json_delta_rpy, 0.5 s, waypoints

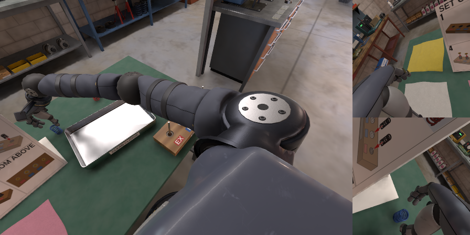R 711 44 70, 0 0 -100, 74 67 0, 49, tips 15 14 125, 24 79 125, 6 79 126, -10 40 66, -21 40 59. L 370 560 241, 0 0 -100, -82 -57 0, 96, tips 15 12 123, 21 -106 124, 4 -106 125, -13 -107 122, -28 -104 102. Base. Head -50 55. Camera 97 -55 574, 37 -44 -82, -77 -64 0

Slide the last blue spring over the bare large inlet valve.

{"right": {"position": {"x": 0.2, "y": -1.5, "z": -8.8}, "rotation": {"roll": -0.4, "pitch": -0.1, "yaw": 0.0}, "grip": 0.44, "thumb": {"thumb_x": 0.0, "thumb_y": 6.8, "thumb_z": -0.5}, "index": {"index_x": 0.0, "index_y": -3.0, "index_z": 0.0}, "middle": {"middle_x": 0.0, "middle_y": -3.0, "middle_z": 0.0}, "ring": {"ring_x": 0.0, "ring_y": 0.5, "ring_z": -1.0}, "little": {"little_x": 0.1, "little_y": 0.0, "little_z": -1.0}}, "left": {"position": {"x": 0.0, "y": -0.1, "z": 0.0}}}
